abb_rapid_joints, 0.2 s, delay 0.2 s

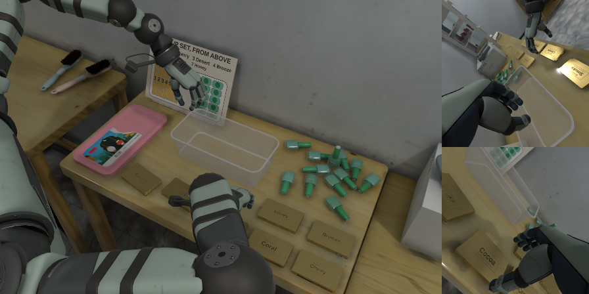R joints 119 43 51 127 38 24 -44, 464 -127 61, 3 0 -100, 89 46 3, 72, tips 13 -3 105, 18 82 105, 3 82 105, -10 82 102. L joints 138 41 39 105 24 -26 -76, 509 150 174, 1 0 -100, -49 87 -1, 19, tips 13 -24 104, 18 -55 105, 3 -56 105, -10 -57 102. Torso joints 617. Base. Camera 180 -550 795, 37 60 -71, 85 -53 -1
T_ROB_R: MoveAbsJ [119.2,42.6,50.9,126.5,38.1,23.7,-43.7], vmax, fine, tool0;
T_ROB_R: g_MoveTo 72.4;
T_ROB_R: Set_thumb [12.5,-3.0,104.5];
T_ROB_R: Set_index [17.7,81.7,105.2];
T_ROB_R: Set_middle [3.4,82.1,104.8];
T_ROB_R: Set_ring [-10.4,82.5,102.2];
T_ROB_L: MoveAbsJ [138.2,40.7,39.5,105.0,24.3,-26.1,-75.8], vmax, fine, tool0;
T_ROB_L: g_MoveTo 18.8;
T_ROB_L: Set_thumb [13.0,-23.8,104.0];
T_ROB_L: Set_index [17.6,-54.6,105.1];
T_ROB_L: Set_middle [3.5,-55.9,105.1];
T_ROB_L: Set_ring [-10.4,-57.2,102.2];
Set_torso [617.4];
Set_base [0.0,0.0,0.0];

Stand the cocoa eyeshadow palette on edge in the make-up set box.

T_ROB_R: MoveAbsJ [119.2,42.6,50.9,126.5,38.1,23.6,-43.7], vmax, fine, tool0;
T_ROB_R: g_MoveTo 72.5;
T_ROB_R: Set_thumb [12.7,-3.4,104.8];
T_ROB_R: Set_index [17.6,81.8,105.1];
T_ROB_R: Set_ring [-10.5,82.6,102.3];
T_ROB_L: MoveAbsJ [137.5,40.5,39.2,104.4,23.5,-27.2,-77.5], vmax, fine, tool0;
T_ROB_L: g_MoveTo 22.2;
T_ROB_L: Set_thumb [12.8,-21.8,104.6];
T_ROB_L: Set_index [17.6,-56.9,105.5];
T_ROB_L: Set_middle [3.5,-56.3,105.4];
T_ROB_L: Set_ring [-10.4,-57.5,102.2];
Set_base [0.0,-0.2,0.0];
